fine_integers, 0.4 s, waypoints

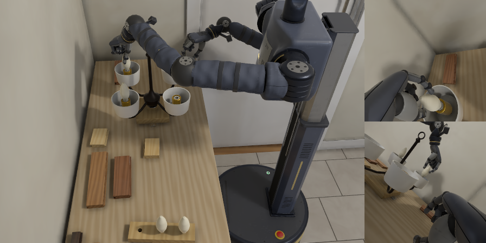R 393 -325 962, 47 24 -85, 76 38 53, 32, tips 15 14 124, 15 79 126, 6 44 74, -10 40 66, -21 39 60. L 653 -147 1064, 0 0 -100, -74 67 0, 6, tips -3 -33 124, 32 -62 124, 6 -45 70, -10 -42 61, -22 -41 56. Base. Camera 390 1093 1894, 2 -72 -69, -100 -3 0
39307,-32455,96226,14582,23557,6769,3207,1523,1442,12413,1528,7936,12550,629,4363,7436,-994,4037,6596,-2150,3927,5972,65255,-14705,106425,-12657,28716,23,600,-345,-3272,12355,3219,-6215,12447,634,-4530,6958,-1008,-4223,6123,-2182,-4088,5559,0,0,0

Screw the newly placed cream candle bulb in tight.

39291,-32422,96249,14578,23555,6766,3203,1544,1433,12413,1531,7942,12549,608,4355,7460,-1004,4025,6552,-2110,3962,5958,65242,-14728,106438,-12652,28721,15,2010,1444,-2452,12374,1516,-6984,12484,632,-4530,6968,-1014,-4217,6079,-2110,-4096,5481,-11,4,-2
